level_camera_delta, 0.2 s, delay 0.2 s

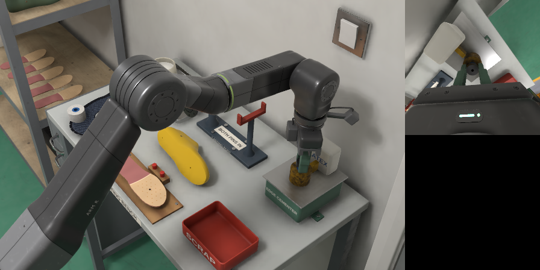R 223 824 845, 0 100 0, -4 0 -100, 27. Base. Camera 953, -1 66 75, 100 1 0

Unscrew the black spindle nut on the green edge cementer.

R499500500500466500512 B500500500
